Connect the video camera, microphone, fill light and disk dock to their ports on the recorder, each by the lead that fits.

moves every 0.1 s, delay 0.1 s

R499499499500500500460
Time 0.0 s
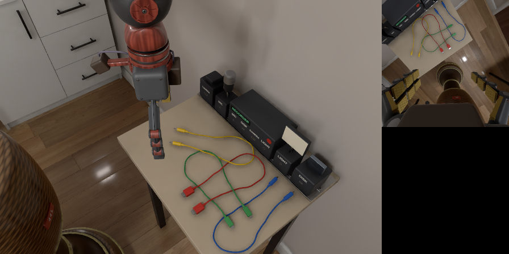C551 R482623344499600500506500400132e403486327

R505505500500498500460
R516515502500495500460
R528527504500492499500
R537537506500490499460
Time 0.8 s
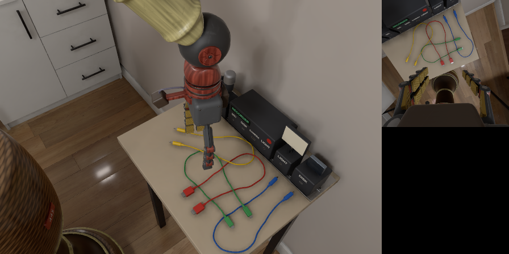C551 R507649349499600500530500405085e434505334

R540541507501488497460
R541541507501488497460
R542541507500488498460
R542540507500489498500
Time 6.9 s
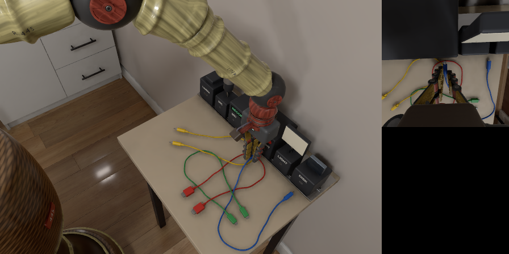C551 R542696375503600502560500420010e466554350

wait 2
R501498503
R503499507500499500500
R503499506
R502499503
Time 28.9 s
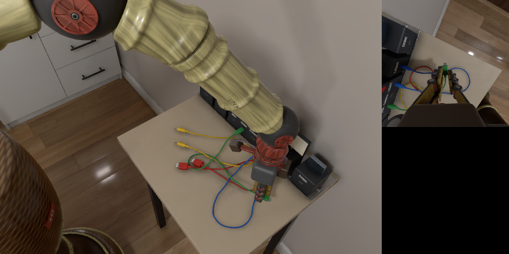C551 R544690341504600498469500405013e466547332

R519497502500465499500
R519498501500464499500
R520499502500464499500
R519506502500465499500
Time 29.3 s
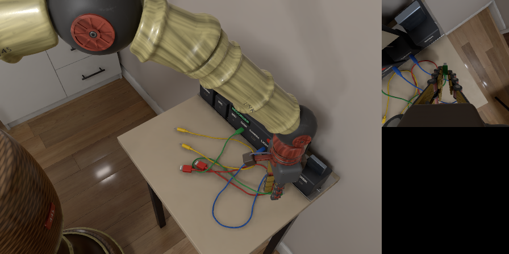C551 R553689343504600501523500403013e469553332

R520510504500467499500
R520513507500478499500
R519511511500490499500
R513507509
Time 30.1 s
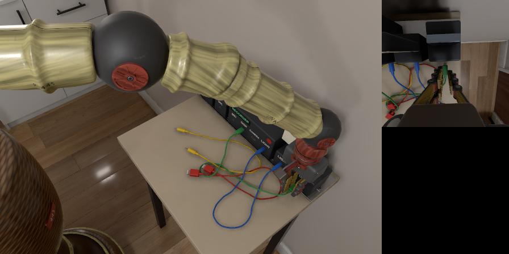C551 R566696348504600503560500420013e474568334

hold
R500498500500499500500
R502498501501498500500
R504498503501498499500
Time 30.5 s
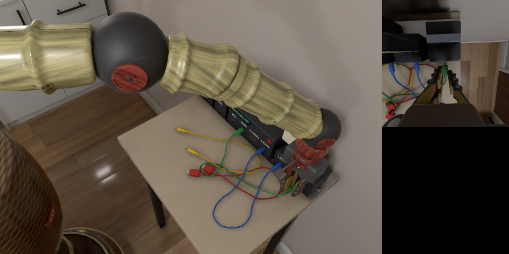C551 R566696348504600503561500420013e475569334

R504498503
R504497503
R505496503
R506495504501499499500
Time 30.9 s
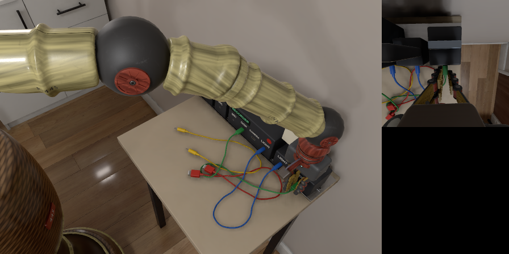C551 R568696350504600504562500421013e475572334

R508495506
R510494507502500497500
R511494508
R511493508502500496500
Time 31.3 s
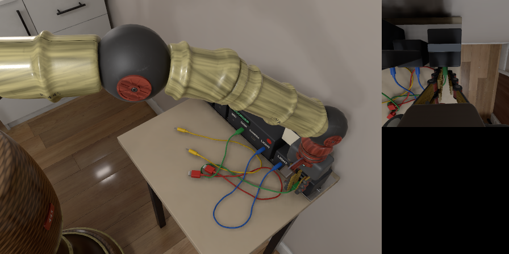C551 R569696350503600504562501421013e476575335

R511492508
R510493507
R504495502501500497500
R497497498500500498500
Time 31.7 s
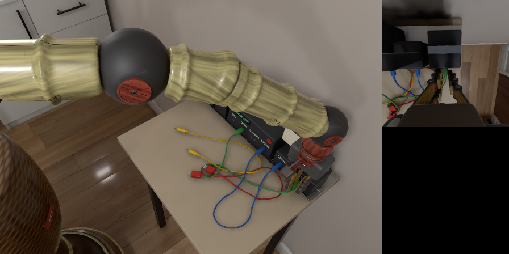C551 R569696350504600504562501421013e476574335

R496498497
R496498498500500500500
hold
hold
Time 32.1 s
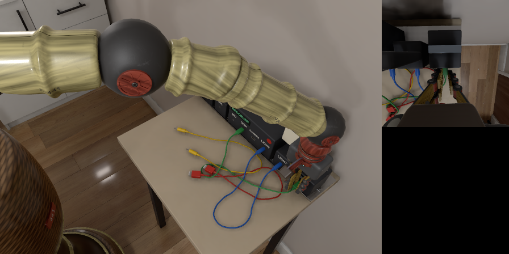C551 R569696350505600504562500421013e475572335

R497498499500500500512
hold
hold
hold
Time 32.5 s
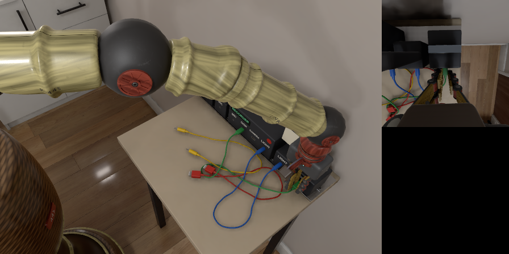C551 R569696350505600504562500421015e475572335

hold
R498496499500499500506
R492487498500497500500
R484479498500493500500
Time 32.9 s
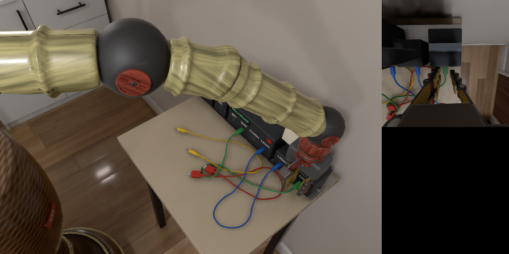C551 R567695350504600504563500423027e475569334

R473482507500482500500
R461493517499472501500
R458498522499467501500
R459498523500465501500
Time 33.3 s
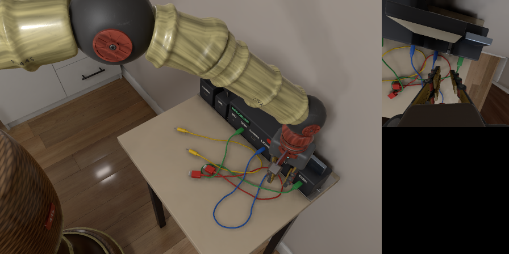C551 R553690356503600505587500451027e469555338

R459498522500465501500
R459498522499465500500
R458497522499465500500
R457498522500465501500
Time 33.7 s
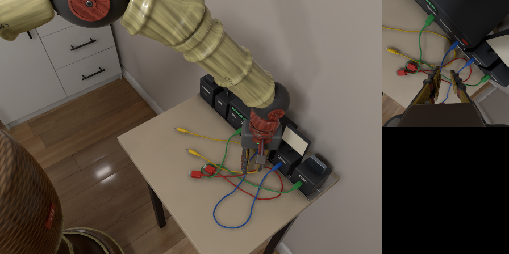C551 R535690366501600504600499502027e462545344

R458498522500466501500
R459498522500466501500
R459498522499465501500
R459500522499465500500
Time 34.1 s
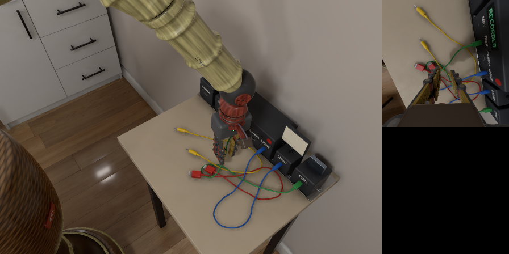C551 R517690375498600503585500552027e455539351

R460507521500467500500
R463514519500470501500
R475518512500479501500
R488518506500489500500
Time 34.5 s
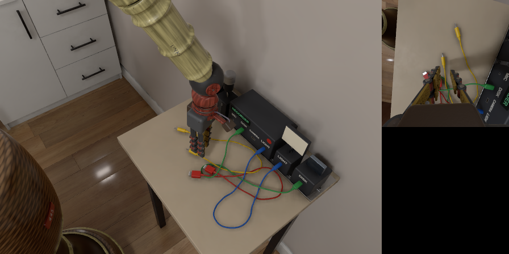C551 R502696384497600501555501583027e451539358

R496510501
hold
R499497499501500500500
hold
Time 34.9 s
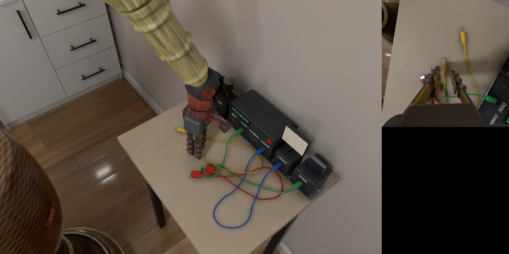C551 R501699384497600501552500585027e451541358

hold
R497506499
R494512498
R494513498
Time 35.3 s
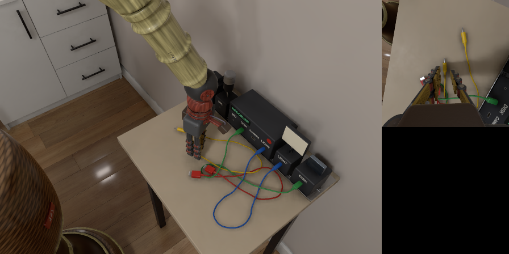C551 R500702384497600502552500585027e452543359

R497508499500500500473
R499504499
hold
hold
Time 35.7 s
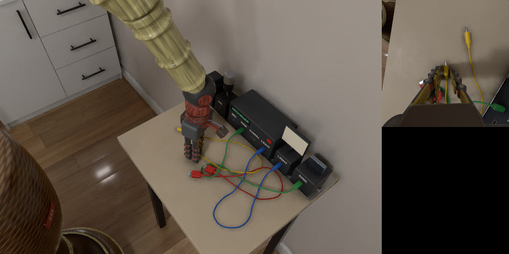C551 R499704384496600501552501585026e453545359

hold
hold
hold
hold
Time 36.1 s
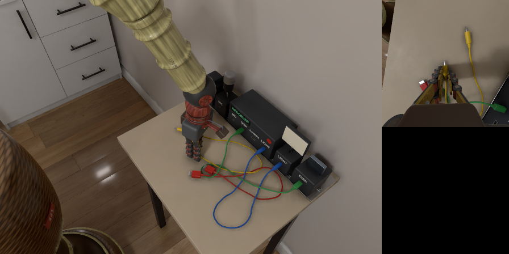C551 R500705384496600501553501585011e453545360

hold
R500487501501504500500
R502475503501510499500
R506467506500520499500
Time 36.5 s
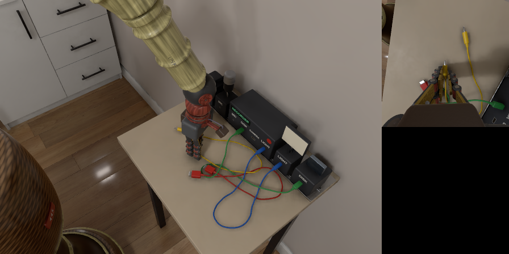C551 R500700385497600502558500581010e451541359

R507468508500530501500
R509476510500534501500
R510486510501534500500
R510493510501534500500
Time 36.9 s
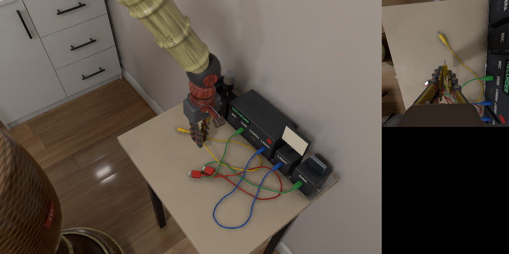C551 R504690389498600503589500545010e449536359

R509496510500534500500
R509497510500534500500
R509498510501534500500
R510498510501535499500
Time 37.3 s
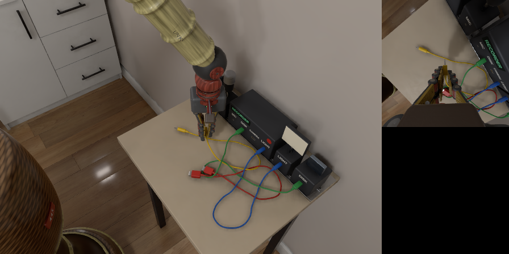C551 R509690394500600504600500495010e450538361

R509498510501535500500
R509498510501534500500
R510499510500534500500
R509504510500534500500
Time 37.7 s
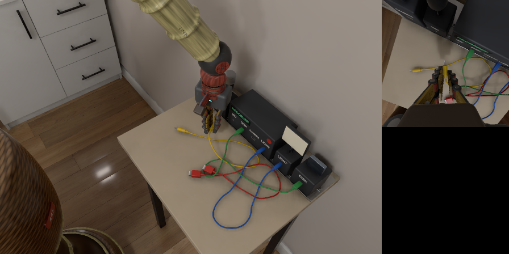C551 R513690399502600503584500445010e451540364

R510509510501532500500
R512512511501522499500
R514512511500511499500
R511508508500504499500
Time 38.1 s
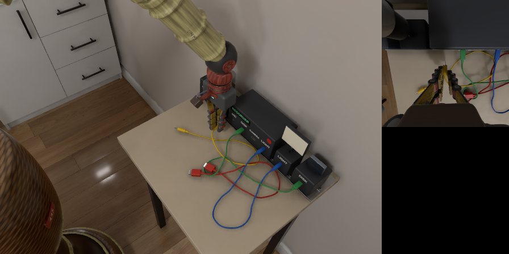C551 R519696404503600502561500421010e454548367

R507502505
Re509505504
hold
hold
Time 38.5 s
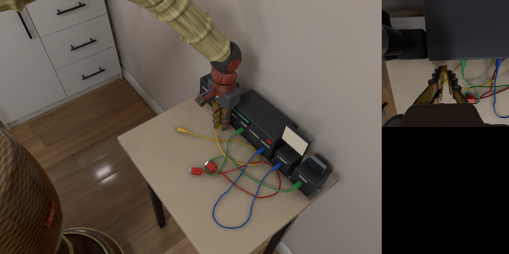C551 R521697406504600502560500420010e455549368

hold
R499498499500501501500
R499498499
R501498500
